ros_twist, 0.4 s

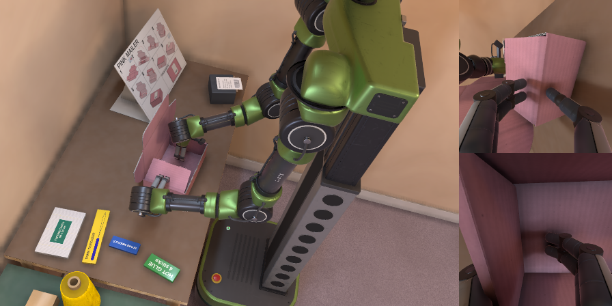R 418 -127 17, 0 -3 -100, 3 100 -3, 48, tips 0 -42 145, 12 23 144, -12 21 144. L 433 95 93, -9 -89 -45, 4 45 -89, 30, tips 0 25 145, 12 -22 147, -12 -21 147. Base. Camera 214 877 1372, 1 -62 -79, -97 -20 14

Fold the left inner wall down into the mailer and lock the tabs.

right_twist: {linear: {x: 0.000, y: 0.000, z: 0.000}, angular: {x: 0.00, y: 0.00, z: 0.00}}
right_gripper: {position: 0.055}
right_thumb: {thumb_x: 0.000, thumb_y: 0.000, thumb_z: 0.000}
right_index: {index_x: 0.000, index_y: 0.000, index_z: 0.000}
right_middle: {middle_x: 0.000, middle_y: 0.000, middle_z: 0.000}
left_twist: {linear: {x: -0.001, y: -0.017, z: -0.038}, angular: {x: 0.67, y: -0.11, z: 0.01}}
left_gripper: {position: 0.015}
left_thumb: {thumb_x: 0.000, thumb_y: -0.004, thumb_z: -0.004}
left_index: {index_x: 0.000, index_y: 0.008, index_z: -0.004}
left_middle: {middle_x: 0.000, middle_y: 0.006, middle_z: -0.004}
cmd_vel: {linear: {x: 0.000, y: 0.000}, angular: {z: 0.000}}
